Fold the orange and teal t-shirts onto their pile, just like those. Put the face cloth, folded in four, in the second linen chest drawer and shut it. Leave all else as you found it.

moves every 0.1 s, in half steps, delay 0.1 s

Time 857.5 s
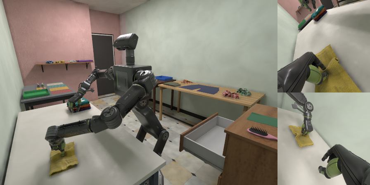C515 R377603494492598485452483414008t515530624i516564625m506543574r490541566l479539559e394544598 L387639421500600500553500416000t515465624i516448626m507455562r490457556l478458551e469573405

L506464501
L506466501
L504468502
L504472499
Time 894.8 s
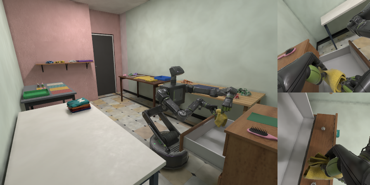C515 R691645554515556419598484507000t513538623i516556624m507545563r490543556l478542551e601640546 L689630537486599506561504579000t509463623i517450625m507455562r490457556l478458551e713607623

R497470512535500504500 L499498498516500501500
R497472510534500505500 L497498500516500501500
R496474505531500505500 L497498500516500501500
R496476505527500503500 L496498498513500501500
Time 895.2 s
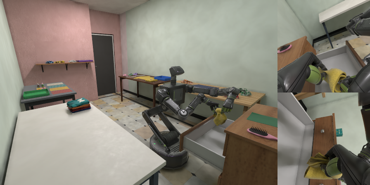C515 R691640557512576436599487503000t513538623i516556624m507545563r490543556l478542551e604638547 L689630537484597518561495579000t509464623i517450625m507455562r490457556l478458551e709604618

R498480504521502502500 L496496498510500500500
R497488502513502501500 L498496501506500501500
R498494501506500501500 L498498501
hold
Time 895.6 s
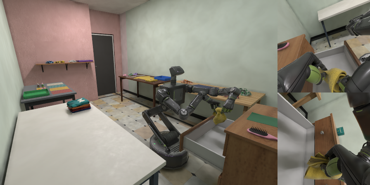C515 R690638558511584446599488501000t513538623i516556624m507545563r490543556l478542551e605636548 L689630537484596524561491578000t509464623i517450625m507455562r490457556l478458551e706602614

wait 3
L498496501
Lt509473488i505527484m500501502r500501502l500501501
L497494500t507494498i500502497m500501506r500501503l501503503
Lt506512501i497479501m500501510r500502508l501502507
Lt507516502i498478500m500501509r500501505l500501505
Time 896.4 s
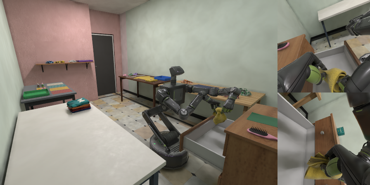C515 R691638558511584447599488501000t513538623i516556624m507545563r490543556l478542551e606636548 L689630537484596524561491578000t508464623i517449625m507456565r490458558l478460552e706602614

Lt506516501i498479499m500501504l500500503
Lt502507500i500492499m500500502r500500502l500500502
Ri507467481 Lt500501500i500499500
Li500502501r500500502
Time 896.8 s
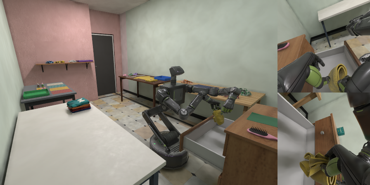C515 R691638558511584447599488501000t513538623i516556624m507545563r490543556l478542551e606636548 L689630537484596524562491578023t516480624i515426624m507457573r490459563l478461558e706602614

Lr500501501l501500501
Rt507536481 Lr500501501
Li500501500r500501501
hold
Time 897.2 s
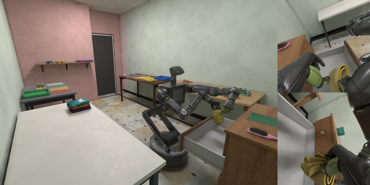C515 R691638558511584447599488501000t513537623i517556624m507545563r490543556l478542551e606636548 L689630537484596524562491578022t515479624i515427625m507457574r490459565l479461559e706602614

hold
Ri507467480
hold
hold
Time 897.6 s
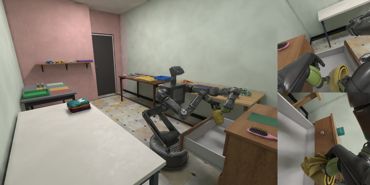C515 R691638558511584447599488501000t513538623i516556624m507545563r490543556l478542551e606636548 L689630537484596524562491578021t515479624i515428625m507457574r490460566l479461559e706602614

hold
hold
hold
hold
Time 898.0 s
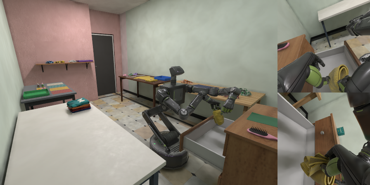C515 R691638558511584447599488501000t513538623i516556624m507545563r490543556l478542551e606636548 L689630537484596524562491578021t515479624i515428625m507457574r490460566l479461559e706602614

hold
hold
hold
hold
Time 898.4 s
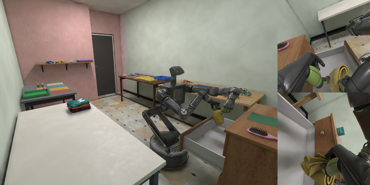C515 R691638558511584447599488501000t513538623i516556624m507545563r490543556l478542551e606636548 L689630537484596524561491578021t515479624i515428625m507457574r490460566l479461559e706602614

hold
hold
hold
hold
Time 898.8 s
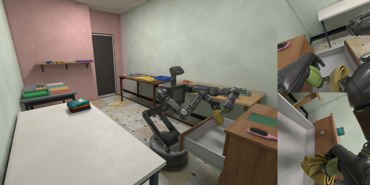C515 R691638558511584447599488501000t513538623i516556624m507545563r490543556l478542551e606636548 L689630537484596524561491578021t515479624i515428625m507457574r490460566l479461559e706602614

hold
hold
R495500504 L500490500
R494502505 L502480496
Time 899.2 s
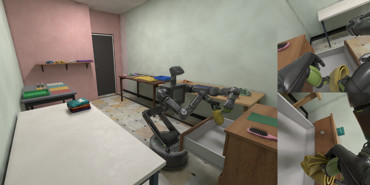C515 R691638558511584447599488501000t513538623i516556624m507545563r490543556l478542551e606636548 L689630537484596524562491578021t515479624i515428625m507457574r490460566l479461559e706602614

R492506503 L502474496
R492506503 L502474496
R494506505 L503474498
R492506503 L504472499
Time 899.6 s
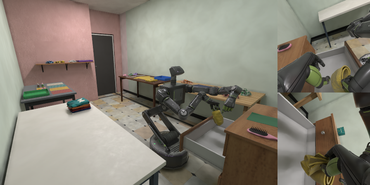C515 R690639559511584447599488501000t513538623i516556624m507545563r490543556l478542551e605637548 L690625536484596524561491578021t515479624i515428625m507457574r490460566l479461559e704599612

R492508503 L506474501
R494508502 L506478501
R494508502 L507482502
R493508500 L506486505
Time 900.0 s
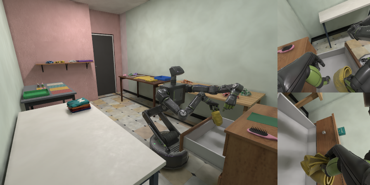C515 R689641559511584447599488501000t513538623i516556624m507545563r490543556l478542551e604639548 L692620536484596524561491578021t515479624i515428625m507457574r490460566l479461559e703595611

R493508498506494501500 L507492510497498500500e512496513
R495508496512490503500 L511496515492498499500e527504527
R495508494516488505500 L515498521489498498500
R495510494518488504500 L517498527488498497500
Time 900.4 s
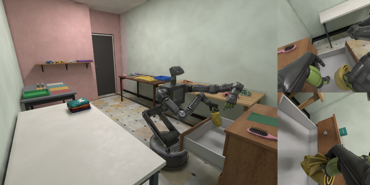C515 R688643559512585449599488504000t513538623i516556624m507545563r490543556l478542551e601641547 L694619537484596522561492579021t515479624i515428625m507457574r490460566l479461559e705594614

R494512492518488504500 L522498533488496497500
R494510492517488503500 L526498538489496498500
R496508491517488503500 L530498545489498498500
R496510491518486504500 L533498548489498498500
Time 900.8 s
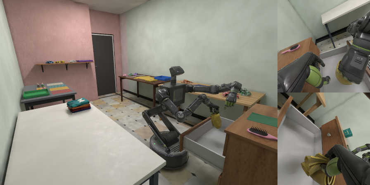C515 R687646558513592463599491512000t513538623i516556624m507545563r490543556l478542551e598642546 L699619544486598512559499581021t515479624i515428625m507457574r490460566l479461559e714599624

R495510489516486505500 L536498553489498498500
R495510486515488504500 L539500556489498498500e529516570
R496510488517490503500 L539500560489498498500e528510572
R496510488517488503500 L540500565490498497500
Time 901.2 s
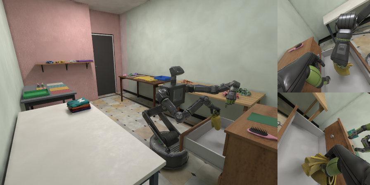C515 R686649556512596476598493520000t513538623i516556624m507545563r490543556l478542551e595643545 L708619554487599503558505582021t515479624i515428625m507457574r490460566l479461559e721603638

R498510487515488504500 L540498565492498499500
R497508485514490505500 L540498562492498499500
R497508485512490503500 L540500562492498499500
R498506487513490501500 L538500562492500499500
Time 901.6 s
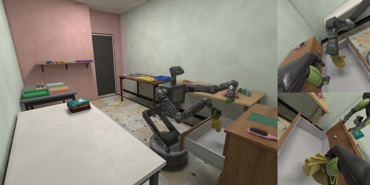C515 R686652553511599489596493528000t513538623i516556624m507545563r490543556l478542551e594644544 L717619568488599495556511582021t515479624i515428625m507457574r490460566l479461559e725605654

R498506487513492501500 L536500563492500499500
R498506487511492502500 L534500560493498498500
R499506488510492503500 L533498555493498498500
R500504490510494503500 L528498549494500499500
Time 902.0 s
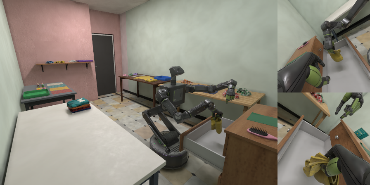C515 R686654551510599498594491533000t513538623i516556624m507545563r490543556l478542551e594644544 L726620581490599488555515582021t515479624i515428625m507457574r490460566l479461559e726608668

R498502494506496501500 L516500528
L504498509500500500500
hold
hold
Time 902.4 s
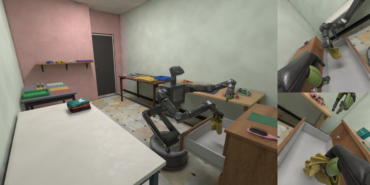C515 R686655549509600503593491536000t513538623i516556624m507545563r490543556l478542551e594643544 L730620587490598486555518581021t515479624i515428625m507457574r490460566l479461559e725608674

hold
hold
hold
hold
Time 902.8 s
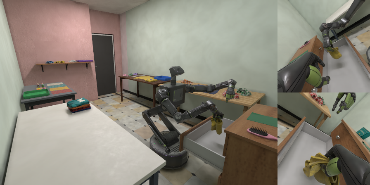C515 R686655549509600503593491536000t513538623i516556624m507545563r490543556l478542551e594643544 L730620587490598486555517582021t515479624i515428625m507457574r490460566l479461559e725608674

hold
hold
hold
L496498501
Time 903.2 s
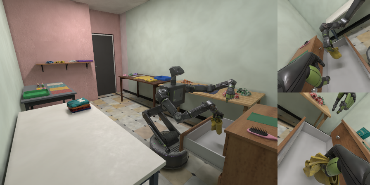C515 R686655549509600503593491536000t513538623i516556624m507545563r490543556l478542551e594643544 L730620587490598486555517582021t515479624i515428625m507457574r490460566l479461559e725608674

hold
hold
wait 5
R473508480497490510500
R447522457493480518500
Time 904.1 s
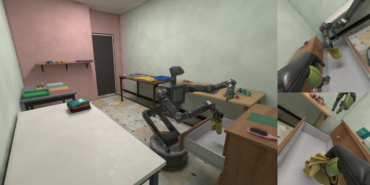C515 R686655549508600503593491537000t513538623i516556624m507545563r490543556l478542551e594643544 L730620587490598486555517582021t515479624i515428625m507457574r490460566l479461559e725608674

R426536440491474521500
R416546435489472523500
R410554432486472525500
R412558433485474523500
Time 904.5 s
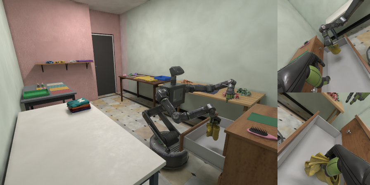C515 R672663538494600496586507551000t513538623i516556624m507545563r490543556l478542551e588641539 L730620587490598486555517582021t515479624i515428625m507457574r490460566l479461559e725608674

R425554445485476521500
R441552456484480519500
R464544474485484516500
R488538494486490515500
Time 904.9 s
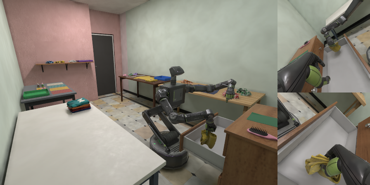C515 R654677524479596481571528564000t513538623i516555624m507545563r490543556l478542551e580640536 L730620587490598486555517582021t515479624i515428625m507457574r490460566l479461559e725608674

R524542519489496513500
R555552541490498510500
R581570560491500509500
R596582571493500508500
